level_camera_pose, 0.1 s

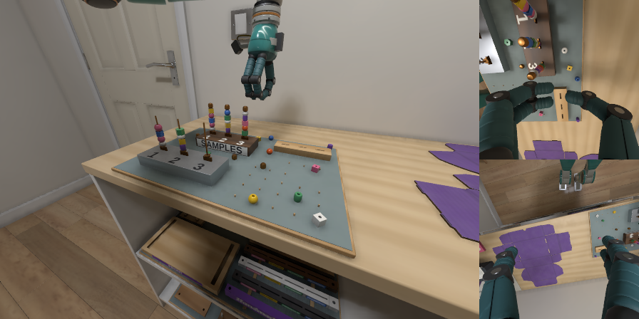R 292 -194 35, 0 100 0, -83 0 56, 126, tips 0 -75 146, 12 74 147, -12 74 147. L 53 63 430, -2 100 -7, 54 6 84, 15, tips 0 17 129, 12 -15 131, -12 -15 131. Base. Head 34 29. Camera 194, 0 48 88, 100 0 0
R573451259500600500417500556126t500500500i500500500m500500500 L513516357498600493554506584015t500500500i500500500m500500500 B500500500 E500500

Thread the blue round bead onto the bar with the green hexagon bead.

L521521363499600494548506588015t500501500
